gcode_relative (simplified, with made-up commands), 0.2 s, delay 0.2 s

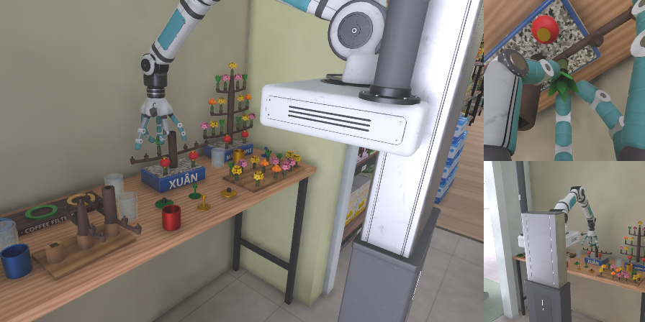R 689 50 171, 0 0 -100, 99 -14 0, 25, tips 0 -21 145, 91 -30 144, 12 16 145, -13 15 144, -89 -29 145. Base. Camera -182 727 500, 56 -75 -34, -79 -61 5

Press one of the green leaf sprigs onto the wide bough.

G91 G1 X0.1 Y-0.2 Z3.9 A0.0 B0.0 C0.0 S12.3
M100 (thumb) 0.0 -26.2 17.9
M100 (middle) 14.8 19.6 15.4
M100 (ring) -15.2 18.2 14.2
